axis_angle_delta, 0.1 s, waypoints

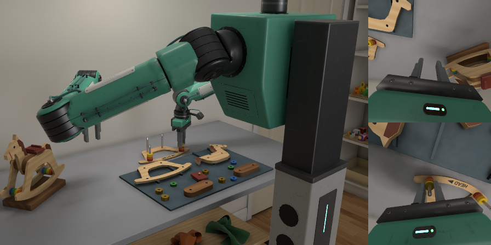R 585 -104 45, 0 0 -100, -48 88 0, 22. L 561 334 176, 0 -1 -100, 1 100 -1, 34. Base. Camera -683 951 673, 73 -61 -31, -64 -77 2

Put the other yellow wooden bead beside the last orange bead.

right position: -0.1 0.1 -0.4; rotation: 0.33 -0.33 0.88 0.4; gripper: 3.4
left position: 0.0 -0.1 0.1
base: 0.0 0.0 0.0
